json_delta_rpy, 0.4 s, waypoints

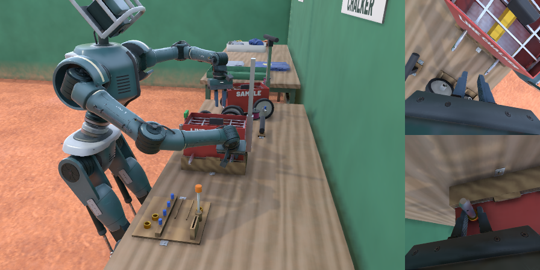R 532 67 836, -5 70 -71, -100 -8 -1, 22. L 423 325 971, 5 -9 -100, -87 -50 0, 24. Base. Camera 734 -1207 1459, -23 89 -38, 97 25 0

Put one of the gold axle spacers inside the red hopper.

{"right": {"position": {"x": -0.3, "y": 4.5, "z": -0.5}, "grip": 0.00}, "left": {"position": {"x": -0.2, "y": 0.2, "z": -0.1}}, "base": {"forward": -0.1, "left": 0.0, "turn_left": 0.0}}
